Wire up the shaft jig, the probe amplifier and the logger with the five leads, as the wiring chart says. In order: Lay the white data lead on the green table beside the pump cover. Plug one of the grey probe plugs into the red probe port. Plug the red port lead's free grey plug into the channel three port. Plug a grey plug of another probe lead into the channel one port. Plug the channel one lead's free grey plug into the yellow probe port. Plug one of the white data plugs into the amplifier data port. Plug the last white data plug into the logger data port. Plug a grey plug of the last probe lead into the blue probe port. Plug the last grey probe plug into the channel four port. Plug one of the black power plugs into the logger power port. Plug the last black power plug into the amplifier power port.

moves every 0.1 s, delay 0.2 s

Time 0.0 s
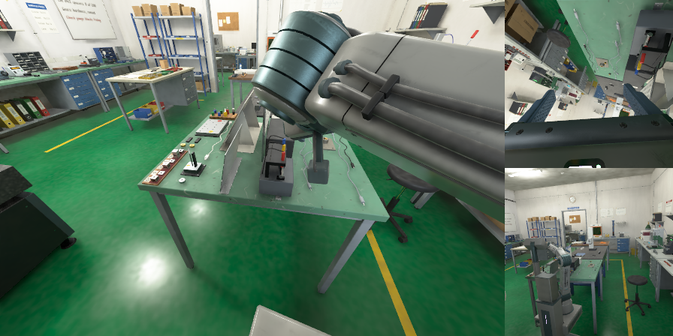C537 R541536335551555566415539534110e563524229 E519537

hold
R500499500
R500495500e500495500
R500490500e500490500
R500485500e500484500
R500481500e500481500
R500476500e500478500
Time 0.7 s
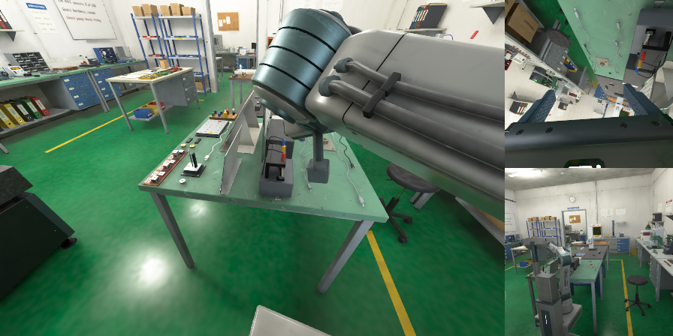C537 R541536335551555566415539534110e563524229 E519537

R500472500e499477501
R500473500e499477501
R500476500e500478500
R501478500e500478500
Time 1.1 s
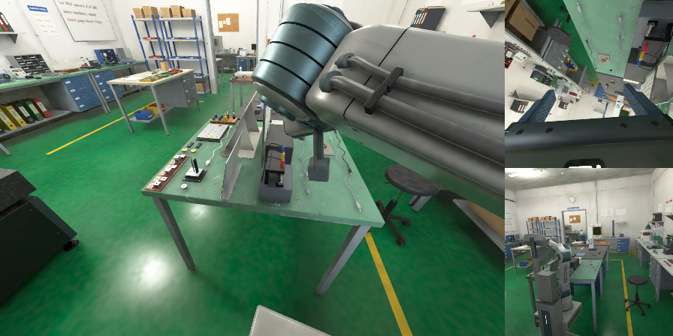C537 R541535335551555566414539534110e563524229 E519537

R501478500e500478500
R500479500e500478500
R500478500e500478500
R500479500e500478500
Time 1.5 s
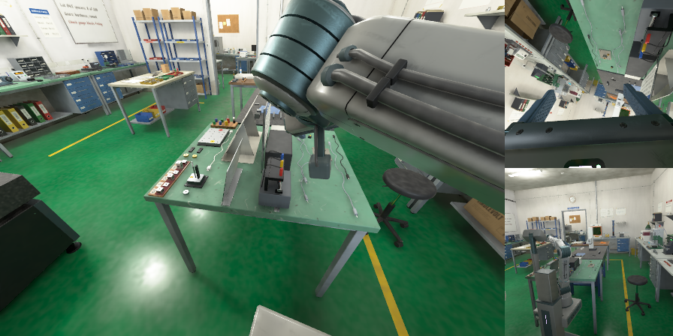C537 R541534335551555566415539534110e563524229 E519537

R500479500e500478499
R500479500e500478500
R500478500e500478500
R500477500e500478500
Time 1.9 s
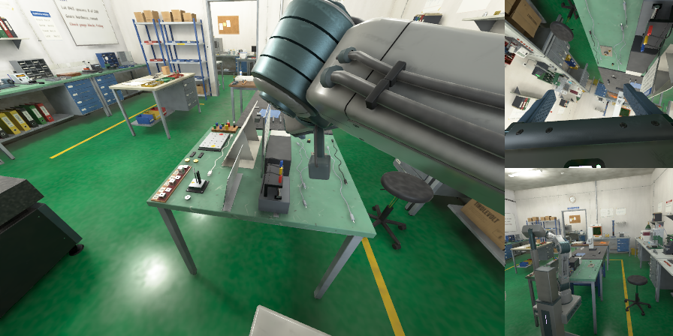C537 R541534335551555566415539534110e562524229 E519537

R500478500e500478500
R500478500e500478500
R500478500e500478500
R500478500e500478500
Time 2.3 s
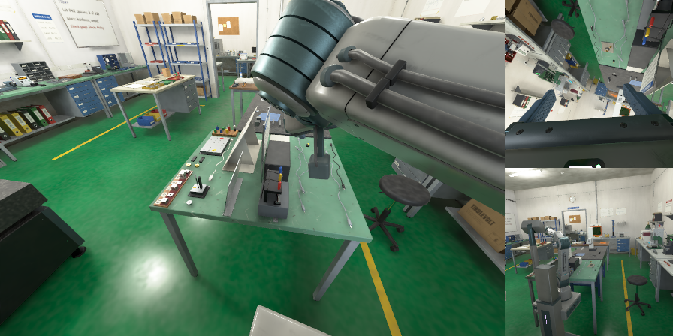C537 R541534335551555566414539534110e562524229 E519537

R500478500e500478500
R501478500e500478500
R501478500e500478500
R500479500e501478500
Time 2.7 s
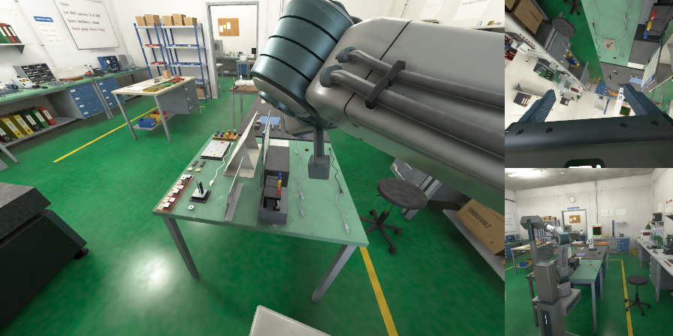C537 R541534335551555566415539534110e562523229 E519537

R500479500e500478500
R500479500e500478499
R500481500e500478499
R500486500e501480499
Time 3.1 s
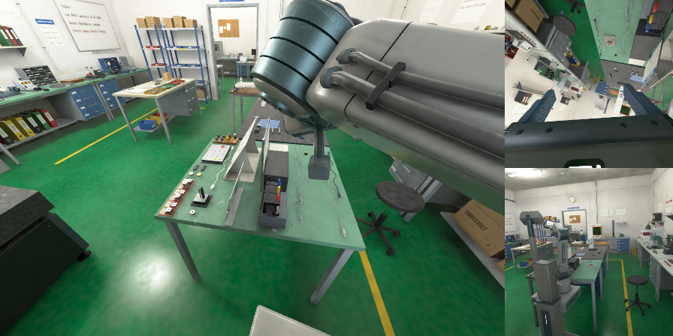C537 R541534335551555566415539534110e563524229 E519537

R500491500e501487499
hold
hold
R500499500
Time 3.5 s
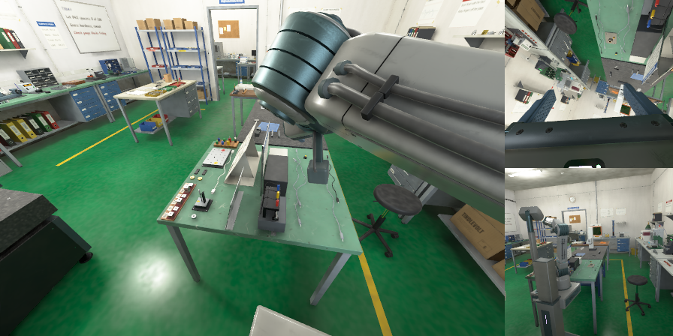C537 R541536335551555566415539534110e563524229 E519537

hold
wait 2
B500500502
B500500508
B500500517
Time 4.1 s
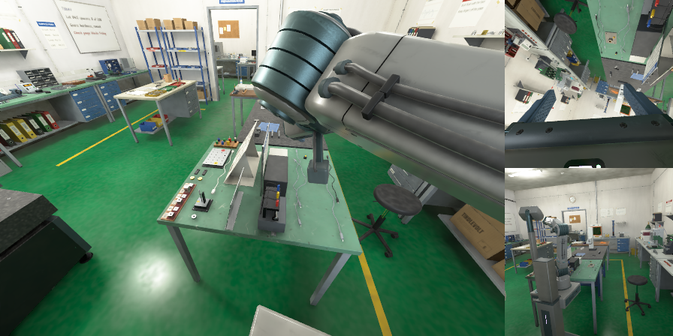C537 R541536335551555566415539534110e563524229 E519537

B500500528
B500500538
B500500546
R499500500 B500500554
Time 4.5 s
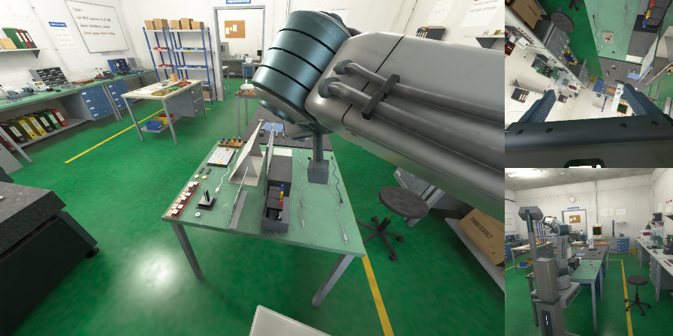C537 R541536335551555566415539534110e563524229 E519537

B500500561
B500500568
B500500574
R500499500 B500500579
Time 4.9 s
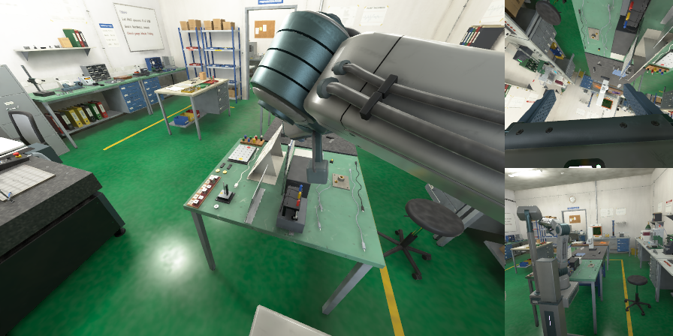C537 R541536335551555566415539534110e563524229 E519537

B500500583
B500500586
B500500589
B500500590
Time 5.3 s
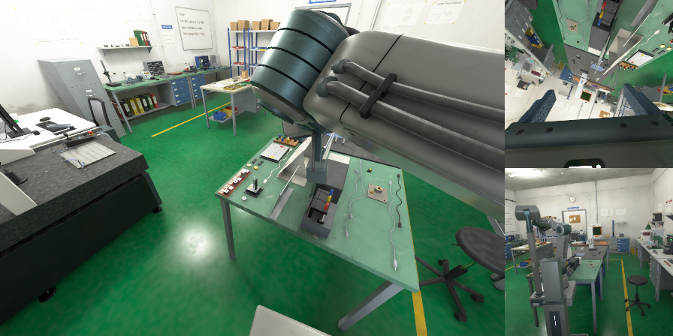C537 R541536335551555566415539534110e563524230 E519537

B500500590
B500500589
B500500587
B500500584
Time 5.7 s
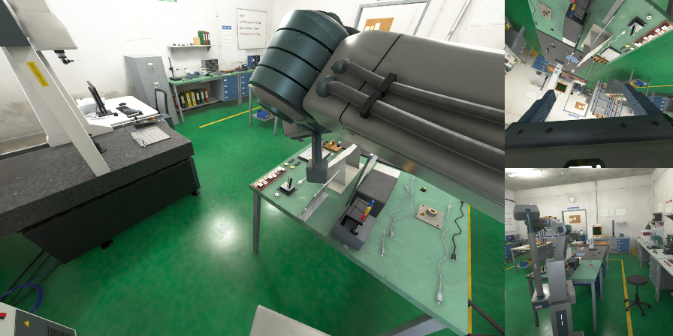C537 R541536335551555566415539534110e563524229 E519537

B500500580
B500500575
B500500568
B500500561
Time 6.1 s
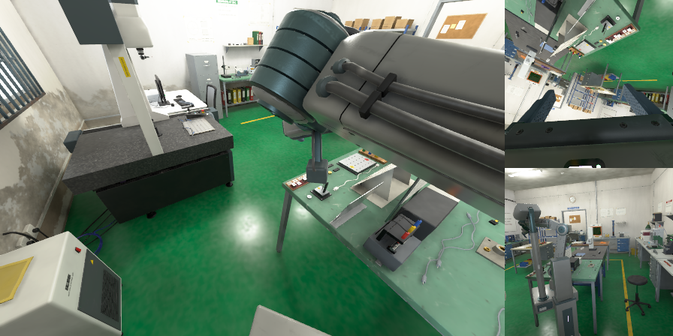C537 R541536335551555566415539534110e563524229 E519537

B500500553
B500500546
B500500537
R501500500 B500500528
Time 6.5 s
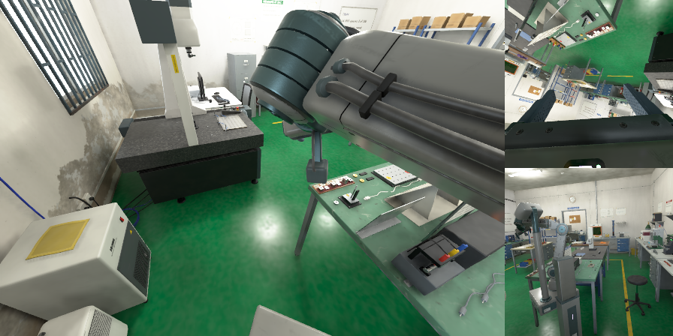C537 R541536335551555566415539534110e563524230 E519537

B500500518
hold
R501500500 B505500497
B517500486
